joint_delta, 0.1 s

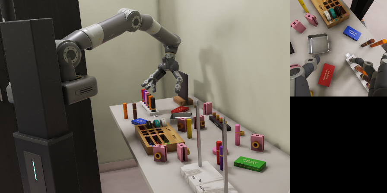R joints 11 68 14 51 -56 111 -138, 659 -94 150, -48 -10 -87, -23 97 2, 110, tips 0 -68 176, 30 123 158, 0 66 178, -30 124 157. Torso joints 826. Base. Camera -909 -1161 593, 77 59 -24, 59 -80 -8

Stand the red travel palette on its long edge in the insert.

R480505493488468500431501t500500500i500502498m500500500r500501499 B500500500
